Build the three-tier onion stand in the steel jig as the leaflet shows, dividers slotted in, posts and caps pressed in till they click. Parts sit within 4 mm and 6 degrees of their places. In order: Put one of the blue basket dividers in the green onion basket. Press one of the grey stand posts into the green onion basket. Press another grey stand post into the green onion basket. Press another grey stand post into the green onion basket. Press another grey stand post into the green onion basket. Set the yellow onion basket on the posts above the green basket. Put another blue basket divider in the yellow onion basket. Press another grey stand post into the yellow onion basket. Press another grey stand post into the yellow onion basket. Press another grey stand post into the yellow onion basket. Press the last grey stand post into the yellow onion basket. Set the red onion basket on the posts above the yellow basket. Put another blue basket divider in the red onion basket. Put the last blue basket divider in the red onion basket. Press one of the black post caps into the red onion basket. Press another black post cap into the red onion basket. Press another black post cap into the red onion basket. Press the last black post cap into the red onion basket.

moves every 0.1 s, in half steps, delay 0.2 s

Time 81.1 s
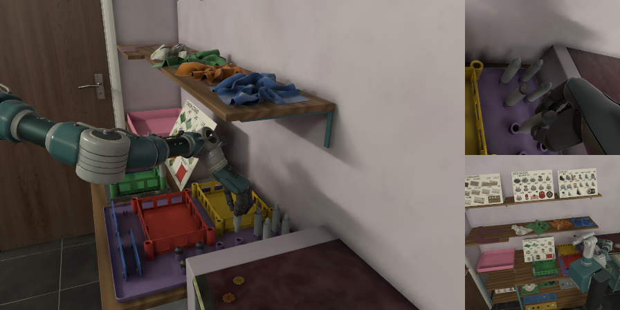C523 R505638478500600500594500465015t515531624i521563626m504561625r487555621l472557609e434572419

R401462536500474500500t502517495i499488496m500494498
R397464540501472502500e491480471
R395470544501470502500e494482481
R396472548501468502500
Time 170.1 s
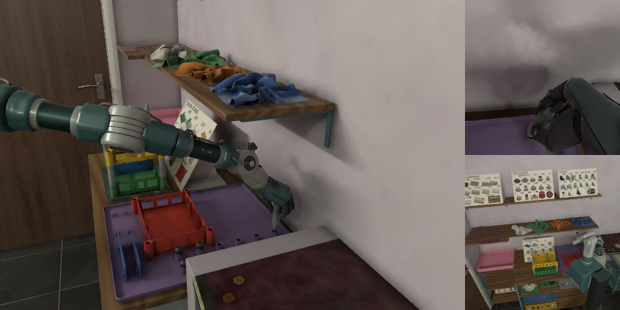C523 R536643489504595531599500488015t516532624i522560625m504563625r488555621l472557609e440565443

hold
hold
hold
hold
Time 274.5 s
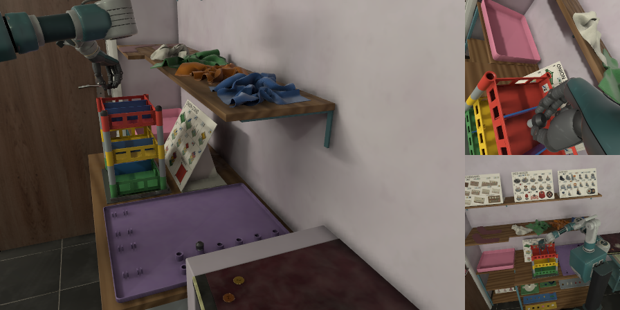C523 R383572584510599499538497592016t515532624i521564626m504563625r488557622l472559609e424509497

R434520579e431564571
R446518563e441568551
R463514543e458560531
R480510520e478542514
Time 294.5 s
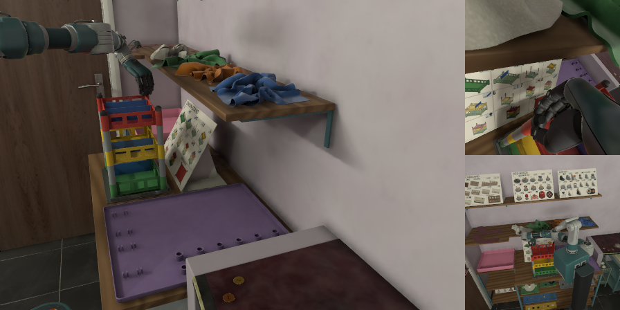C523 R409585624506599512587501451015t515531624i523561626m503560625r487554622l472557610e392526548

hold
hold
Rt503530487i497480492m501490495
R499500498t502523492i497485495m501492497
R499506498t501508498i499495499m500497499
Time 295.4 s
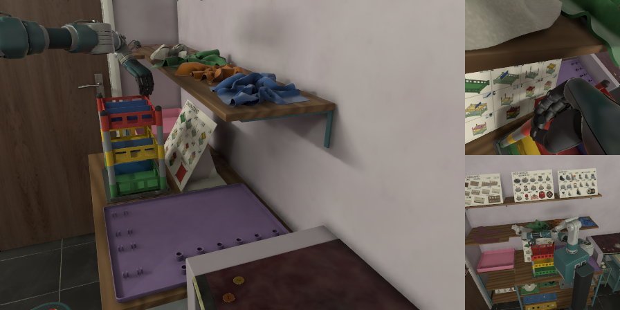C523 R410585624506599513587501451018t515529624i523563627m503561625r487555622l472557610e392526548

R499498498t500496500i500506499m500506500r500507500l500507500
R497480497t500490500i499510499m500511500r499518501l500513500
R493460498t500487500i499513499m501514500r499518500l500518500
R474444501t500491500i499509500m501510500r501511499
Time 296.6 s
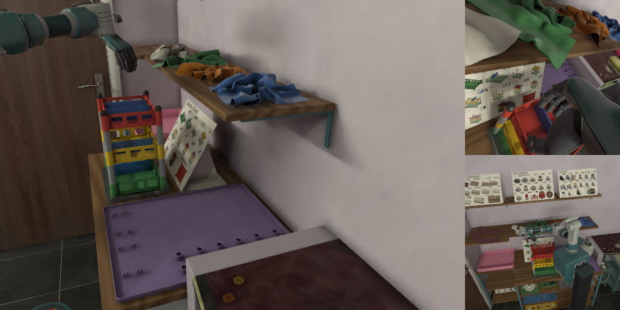C523 R393558616506599513587501451046t515516624i521577626m504578626r488578622l472579609e395511546

R496470419e539438445
R509496425498500501500e536448444
R520518432e531454447
R531544444e524464455
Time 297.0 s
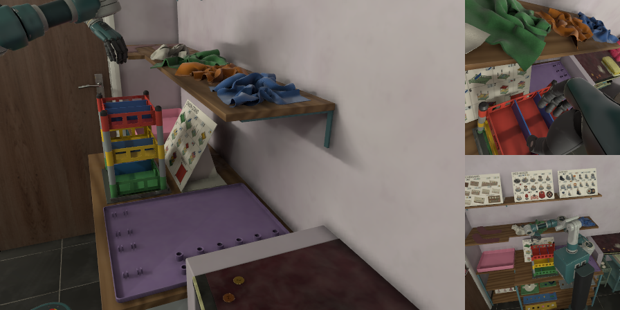C523 R390549601506599513587501451046t515516624i521577626m504578626r488578622l472579609e402497536

R537558457e524488466
R533558477
R525548489
R510526496
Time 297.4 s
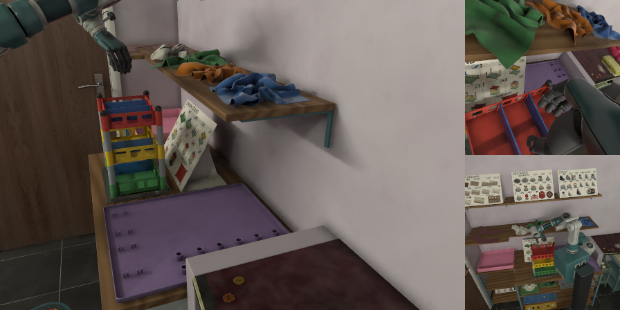C523 R397558590506599513587501451046t515517624i521577626m504578626r488578622l472580609e408490527

hold
hold
hold
R497500500
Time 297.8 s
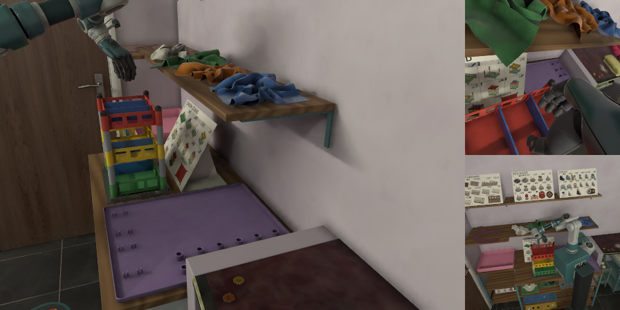C523 R400563589506599512587501451046t515517624i521577626m504578626r488578622l472580609e410493525

R498502501
R497502503
hold
R496498501
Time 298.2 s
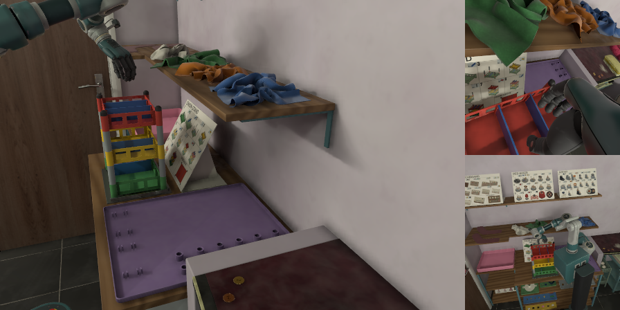C523 R400563589506599512587501451046t515517624i521577626m504578626r488578622l472580609e410493525

hold
hold
hold
hold
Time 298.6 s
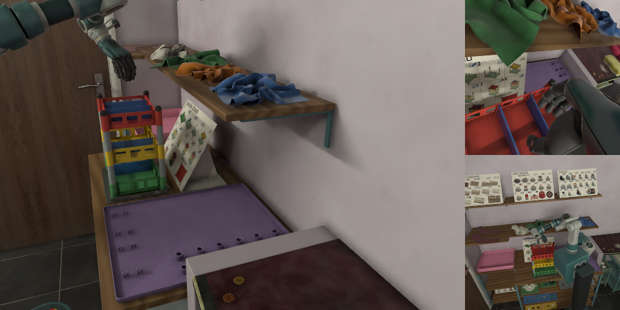C523 R400563590506599512587501451046t515517624i521577626m504578626r488578622l472580609e410493526

hold
hold
hold
hold
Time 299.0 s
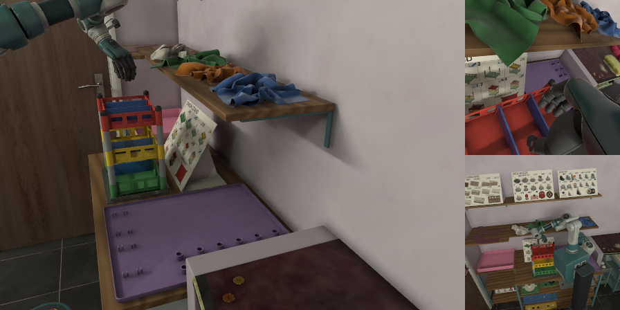C523 R400563590506599512587501451046t515517624i521577626m504578626r488578622l472580609e410493526

done
